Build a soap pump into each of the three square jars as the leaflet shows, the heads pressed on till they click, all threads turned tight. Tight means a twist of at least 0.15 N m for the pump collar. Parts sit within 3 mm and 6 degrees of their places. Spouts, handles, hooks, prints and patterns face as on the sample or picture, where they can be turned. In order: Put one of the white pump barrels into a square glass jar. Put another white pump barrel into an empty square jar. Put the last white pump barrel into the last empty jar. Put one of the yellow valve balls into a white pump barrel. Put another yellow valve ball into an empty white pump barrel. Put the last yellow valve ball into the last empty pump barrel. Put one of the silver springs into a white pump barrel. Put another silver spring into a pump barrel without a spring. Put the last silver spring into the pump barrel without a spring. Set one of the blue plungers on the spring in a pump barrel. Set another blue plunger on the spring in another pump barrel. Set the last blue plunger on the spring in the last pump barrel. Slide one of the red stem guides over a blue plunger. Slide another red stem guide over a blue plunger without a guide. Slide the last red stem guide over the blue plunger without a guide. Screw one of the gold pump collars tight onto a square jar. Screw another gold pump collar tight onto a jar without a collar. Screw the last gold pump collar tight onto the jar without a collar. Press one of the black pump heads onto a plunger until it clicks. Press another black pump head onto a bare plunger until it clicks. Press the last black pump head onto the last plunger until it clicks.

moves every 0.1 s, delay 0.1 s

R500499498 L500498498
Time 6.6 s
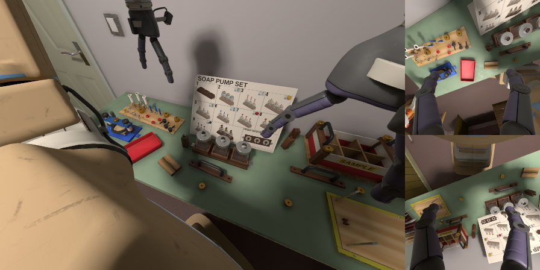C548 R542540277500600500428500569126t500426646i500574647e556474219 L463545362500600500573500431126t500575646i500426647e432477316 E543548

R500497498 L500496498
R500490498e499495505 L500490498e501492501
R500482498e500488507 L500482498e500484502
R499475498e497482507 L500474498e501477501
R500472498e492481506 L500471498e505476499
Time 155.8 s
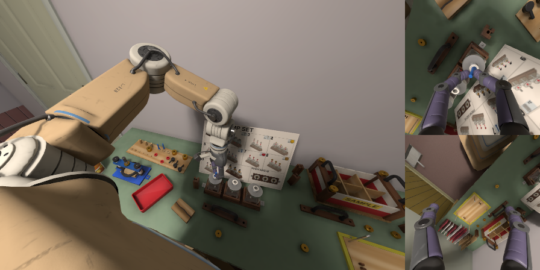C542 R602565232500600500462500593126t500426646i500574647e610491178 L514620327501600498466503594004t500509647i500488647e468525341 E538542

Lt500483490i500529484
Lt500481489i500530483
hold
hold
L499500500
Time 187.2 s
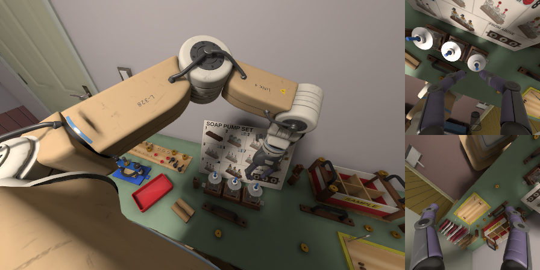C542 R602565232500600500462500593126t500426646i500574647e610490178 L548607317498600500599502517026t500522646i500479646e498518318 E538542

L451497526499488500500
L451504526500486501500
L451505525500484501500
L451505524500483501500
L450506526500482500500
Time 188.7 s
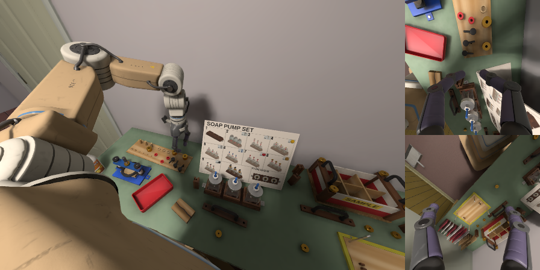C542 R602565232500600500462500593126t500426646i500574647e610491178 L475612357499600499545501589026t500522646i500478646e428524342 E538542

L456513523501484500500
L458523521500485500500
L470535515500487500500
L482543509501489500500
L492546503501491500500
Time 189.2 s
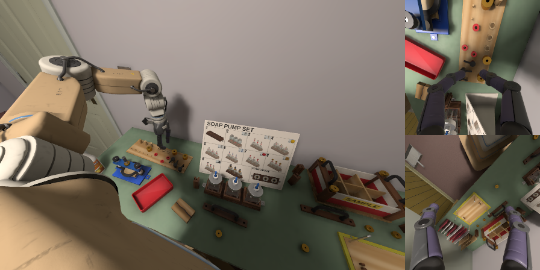C542 R602565232500600500462500593126t500426646i500574647e611490178 L454622368501600499519501598026t500522646i500478646e416531339 E538542

L498542500501494500500
L501529499501497500500
L501518499
L501507498
L500501498501500500500
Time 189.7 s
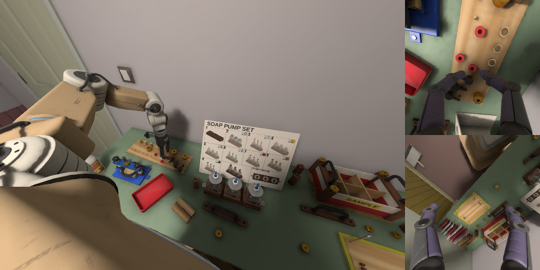C542 R602565232500600500462500593126t500426646i500574647e610490178 L452641370500600499509501600026t500522646i500478646e419539341 E538542

hold
L500498499
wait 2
L501498498
L502498498
hold
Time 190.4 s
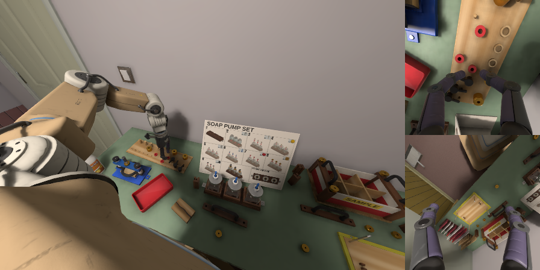C542 R602565232500600500462500593126t500426646i500574647e610490178 L452642369500600500509500600026t500522646i500478646e419539341 E538542

hold
hold
L500502499
L500506499
L500509499500499500500
L500511499
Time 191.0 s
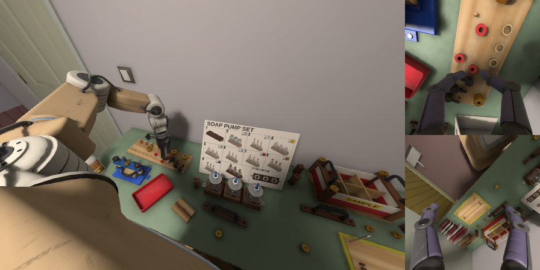C542 R602565232500600500462500593126t500426646i500574647e610490178 L452644369500600500509500600026t500522646i500478646e420541341 E538542

L500510498
L500506499
L500502499
hold
hold
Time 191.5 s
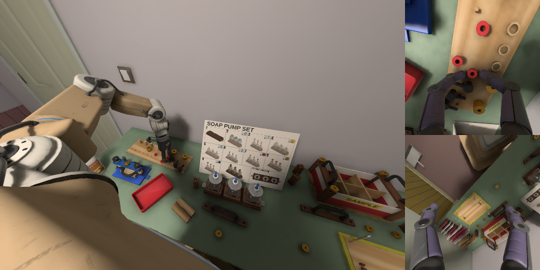C542 R602565232500600500462500593126t500426646i500574647e610490178 L452648369500600500508500600026t500522646i500479646e421543341 E538542

Lt500496501i500504501
hold
Lt500496500i500504500
Lt500494500i500506500
Lt500494500i500506500
Lt500499500i500501500
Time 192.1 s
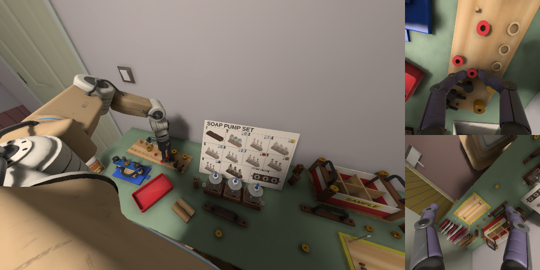C542 R602565232500600500462500593126t500426646i500574647e610490178 L452648369500600500508500600018t500517646i500482647e421543341 E538542

Lt500495497i500509496
Lt500490495i500518492
Lt500485493i500523489
hold
Lt500485494i500521491
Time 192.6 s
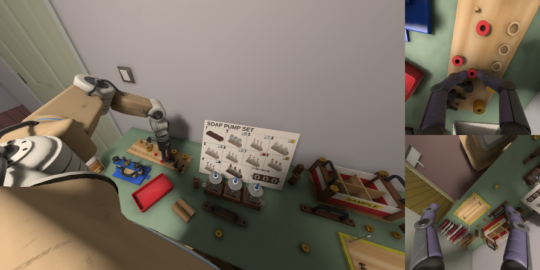C542 R602565232500600500462500593126t500426646i500574647e610490178 L452648369500600500508500600014t500515646i500484646e421543341 E538542

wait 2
L500492499
L500484499
L500470499
L502459498500501500500
L509451493500504500500
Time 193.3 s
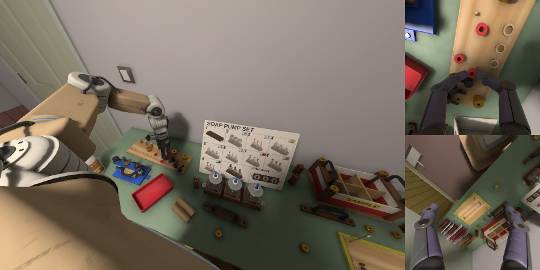C542 R602565232500600500462500593126t500426646i500574647e610490178 L452642369500600500508500600014t500515646i500484646e419540341 E538542

L518450488500508500500
L528459481500512501500
L538469476500515501500
L545479472499517500500e529484509
L548486470499520500500e536486510
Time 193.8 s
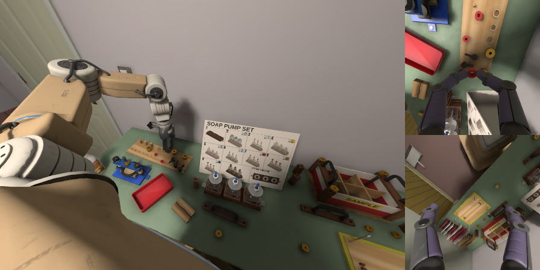C542 R602565232500600500462500593126t500426646i500574647e611490178 L463621363500600501524499597014t500515646i500484646e419531340 E538542

L547489470499521500500
L547491469499523500500
L548490468500524500500
L548490469500524500500e549485501
L548490469500523499500e549483497
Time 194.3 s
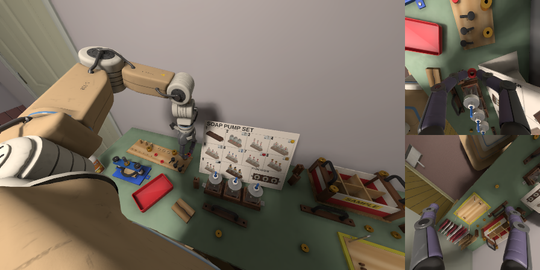C542 R602565232500600500462500593126t500426646i500574647e610490178 L488616347500600500559500581014t500515646i500484646e439526344 E538542

L547490470500523499500e550485493
L546490470499521500500
L547490471499520500500
L546490471500518499500
L546491470500516499500
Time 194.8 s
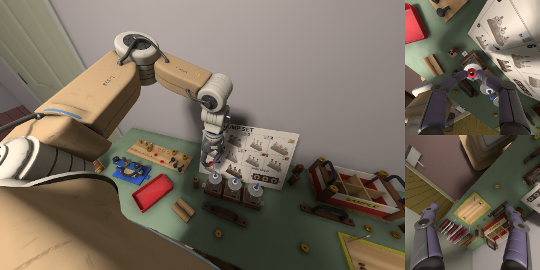C542 R602565232500600500462500593126t500426646i500574647e610490178 L515611331499600500587500549014t500515646i500484646e470518339 E538542

L543493472500512499500
L537497476500509499500
L526501483
L514505490500502500500
L504504496
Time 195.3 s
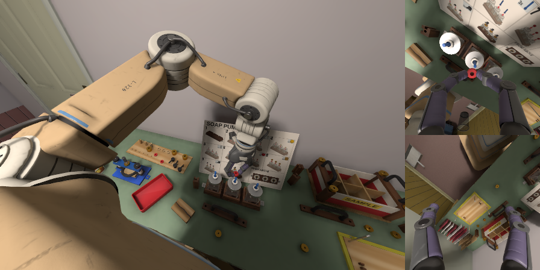C542 R602565232500600500462500593126t500426646i500574647e610490178 L534610319500600500594500533014t500515646i500484646e486519330 E538542

L500501499500500499500
hold
hold
hold
hold
L497499501
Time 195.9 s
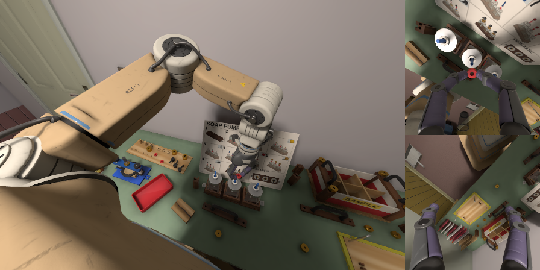C542 R602565232500600500462500593126t500426646i500574647e610491178 L535611318500600500594500533014t500515646i500484646e486520330 E538542

hold
hold
L498499500
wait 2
L498502503
L498504505
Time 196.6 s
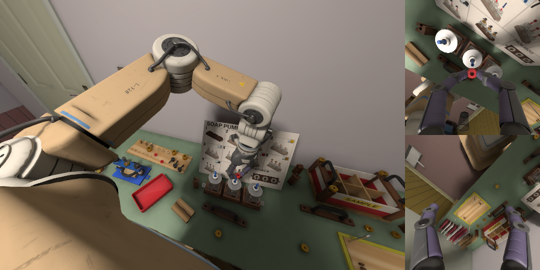C542 R602565232500600500462500593126t500426646i500574647e610491178 L534611319500600500594500533014t500515646i500484646e486520331 E538542

L498506504
L498507502
L498508500
L499508499
L499511500
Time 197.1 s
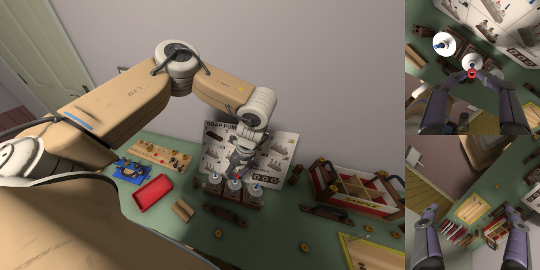C542 R602565232500600500462500593126t500426646i500574647e610491178 L534615320500600500594500533014t500515646i500484646e486522331 E538542

L499514500
L498515500
L498514500500500500500
L499511500
L499507500
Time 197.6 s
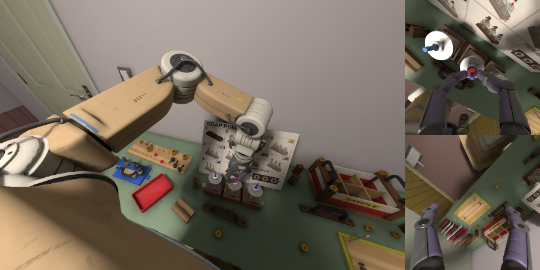C542 R602565232500600500462500593126t500426646i500574647e610491178 L534623321500600500594500533014t500515646i500484646e487527332 E538542

L498504499
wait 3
Lt500489495i500516494
Lt500496498i500506498
Lt500501500i500499500
Lt500503500i500497500
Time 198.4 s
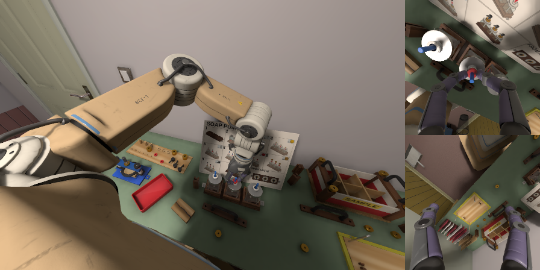C542 R602565232500600500462500593126t500426646i500574647e610491178 L534624320500600500594500533016t500516646i500483646e488529332 E538542

Lt500504500i500496500
L499499500
Lt500503500i500499500
hold
L498497500t500502500i500499500
L498492500i500498500e501494498
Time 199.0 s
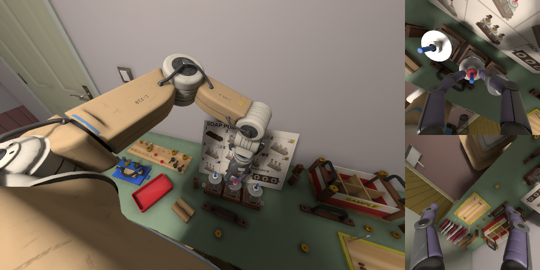C542 R602565232500600500462500593126t500426646i500574647e610491178 L534624320500600500594500533024t500521646i500480646e488529331 E538542

L498485500e499487498
L494473502500499500500t500501500e493480500
L486465505500497500500e483477505
L472468512500494500500e471481512
L459482519500491500500
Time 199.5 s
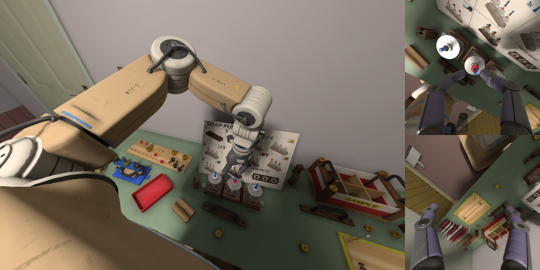C542 R602565232500600500462500593126t500426646i500574647e610491178 L530613322500600501593499536027t500522646i500478646e484521332 E538542

L451497523499488501500
L450508523499485501500
L450513523500483501500
L449514524500481500500
L451514523500481500500
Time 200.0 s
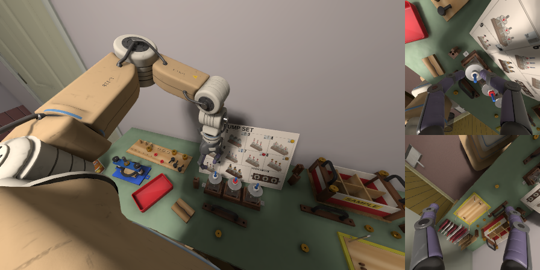C542 R602565232500600500462500593126t500426646i500574647e610490178 L506614334500600500581500558027t500522646i500478646e461521342 E538542

L451513522500480500500e454510505
L450514523500479501500e454509502
L451513523500479501500e455510499
L451513523501479500500e458512495
L451513523501480500500
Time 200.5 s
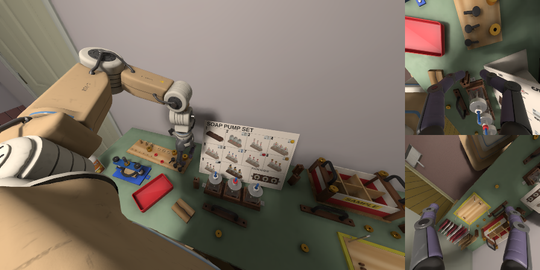C542 R602565232500600500462500593126t500426646i500574647e611491178 L481622346500600499555501584027t500522646i500478646e436527344 E538542

L450514523500481500500
L452513522500482501500
L452515522501484501500
L453518521501486501500
L461524518501489500500e482520492
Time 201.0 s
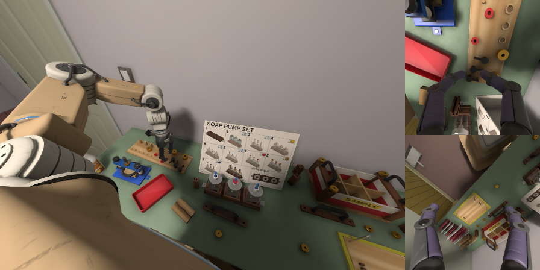C542 R602565232500600500462500593126t500426646i500574647e611491178 L456630359500600499525500597027t500522646i500478646e415534339 E538542

L470528513501492500500
L483524507501496500500
L493516503
L499507500
hold
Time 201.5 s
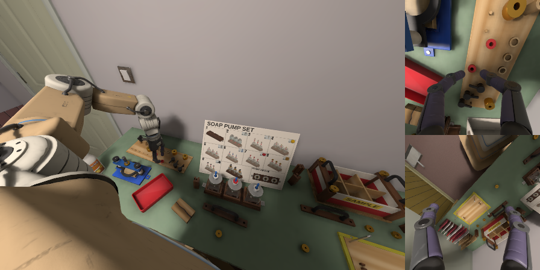C542 R603565232500600500462500593126t500426646i500574647e611490178 L445642364500600500515500599027t500522646i500478646e410540336 E538542

hold
hold
L500499499
hold
L501500499
L501503498
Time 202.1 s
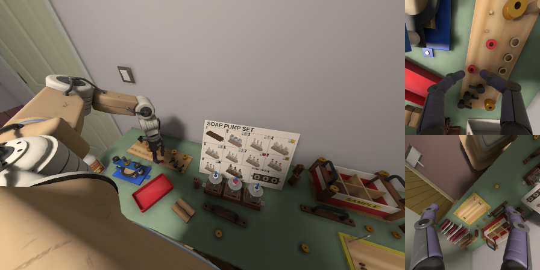C542 R602565232500600500462500593126t500426646i500574647e611490178 L445642364500600500516500599027t500522646i500478646e410541337 E538542

L500507498
L500511498500499500500
L500511499
L500508499
L500504499
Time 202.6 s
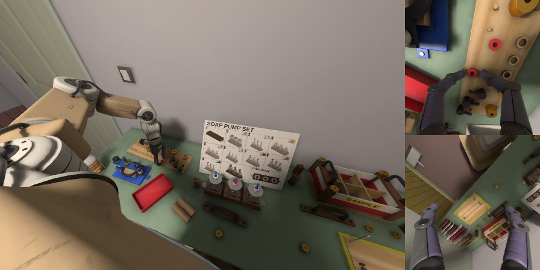C542 R602565232500600500462500593126t500426646i500574647e611490178 L445647364500600500515500599027t500522646i500478646e412542337 E538542

hold
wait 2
Lt500496500i500504500
hold
Li500504500
Lt500496500i500499500
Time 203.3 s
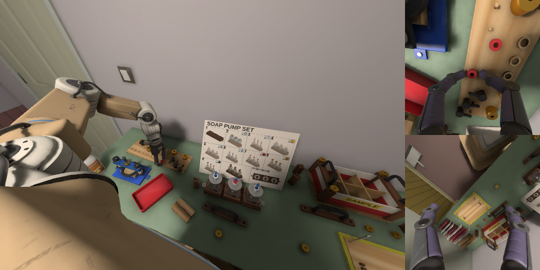C542 R602565232500600500462500593126t500426646i500574647e611490178 L445648364500600500515500599022t500519646i500480647e412543338 E538542

Lt500496500
hold
Lt500496500
Lt500496500
hold
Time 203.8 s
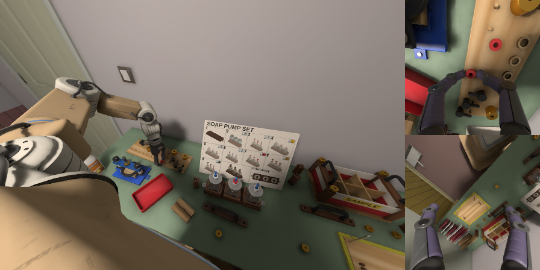C542 R602565232500600500462500593126t500426646i500574647e611490178 L445648364500600500515500599019t500514646i500479647e412543337 E538542

Lt500501500
Lt500496498i500510497
Lt500490496i500518494
Lt500486494i500523491
hold
